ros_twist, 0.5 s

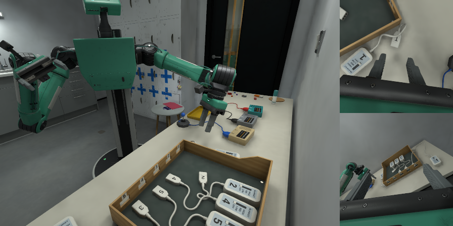R 569 -121 315, 71 68 -18, 57 -71 -41, 110. L 624 420 90, 5 -30 -95, -99 -13 -1, 44. Camera 1184 189 407, -91 14 -40, 17 98 -3

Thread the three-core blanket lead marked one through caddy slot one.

right_twist: {linear: {x: 0.000, y: 0.000, z: 0.000}, angular: {x: 0.00, y: 0.00, z: 0.00}}
right_gripper: {position: 0.110}
left_twist: {linear: {x: 0.016, y: -0.040, z: -0.057}, angular: {x: -0.06, y: 0.00, z: -0.22}}
left_gripper: {position: 0.036}
